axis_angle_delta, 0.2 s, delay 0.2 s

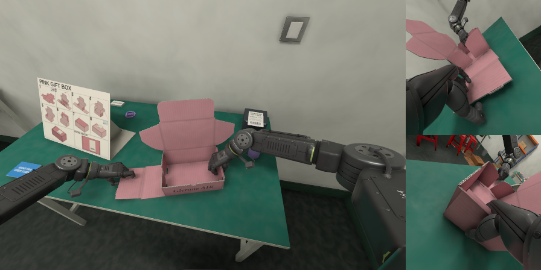R 486 -64 26, 2 -5 -100, -13 99 -5, 8, tips 13 30 104, 18 48 105, 3 52 104, -11 51 102, -23 50 91. L 455 313 8, 9 -26 -96, -28 92 -28, 32, tips 13 -9 91, 13 -70 92, 5 -37 62, -8 -34 56, -18 -33 50. Base. Camera 134 1 603, 70 0 -71, 0 -100 0

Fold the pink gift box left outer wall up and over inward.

right position: 0.0 0.0 -0.2; rotation: 0.19 0.97 -0.11 0.4; gripper: 0.0; thumb: 0.1 0.7 -0.2; index: 0.0 -0.4 -0.2; middle: 0.0 0.0 0.0; ring: 0.0 0.0 0.0; little: 0.0 0.0 0.0
left position: 0.2 -2.2 4.7; rotation: -0.96 -0.28 0.00 10.4; thumb: 0.0 0.0 0.0; index: 0.0 0.0 0.0; middle: 0.0 0.0 0.0; ring: 0.0 0.0 0.0; little: -0.1 0.0 0.0
base: 0.0 0.0 0.0
